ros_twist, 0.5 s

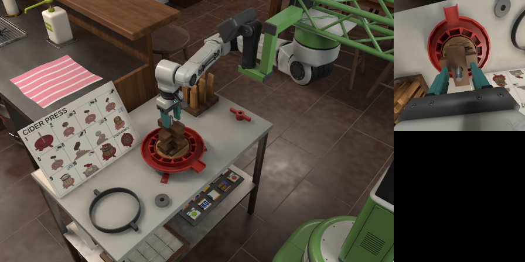R 710 280 215, 0 0 -100, 0 100 0, 52. Base. Camera -80 1005 1172, 49 -54 -69, -74 -67 0

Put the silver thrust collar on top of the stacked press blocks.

twist: {linear: {x: -0.189, y: 0.086, z: -0.028}, angular: {x: 0.00, y: -0.01, z: -0.10}}
gripper: {position: 0.072}
cmd_vel: {linear: {x: 0.000, y: 0.000}, angular: {z: 0.000}}
